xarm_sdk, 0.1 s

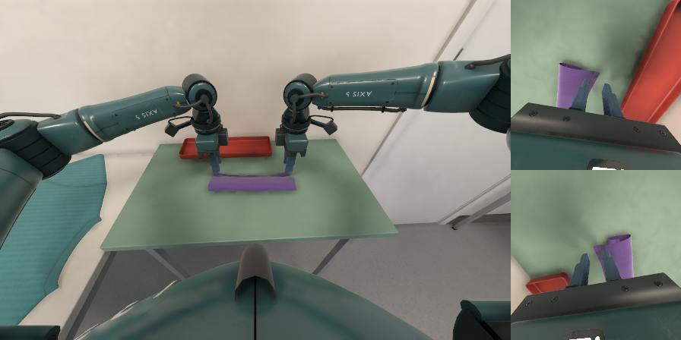R 486 -98 43, 0 -1 -100, -100 -2 0, 25. L 486 116 43, 1 -2 -100, 100 3 1, 25. Base. Head 0 45. Camera 111 1 389, 71 0 -70, 0 -100 0
right.set_servo_cartesian([486.4, -98.4, 42.7, 179.8, -0.3, -88.6])
right.set_gripper_position(194)
left.set_servo_cartesian([485.9, 115.8, 42.5, 179.7, 0.9, 91.5])
left.set_gripper_position(194)
base.move(0.0, 0.0, 0.0)
head.move(0.0, 44.8)

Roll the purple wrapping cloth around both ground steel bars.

right.set_servo_cartesian([481.5, -145.5, 62.4, 179.8, -0.3, -88.7])
right.set_gripper_position(230)
left.set_servo_cartesian([473.8, 90.4, 56.5, 179.7, 0.8, 91.5])
left.set_gripper_position(430)
base.move(0.1, 0.0, 0.0)
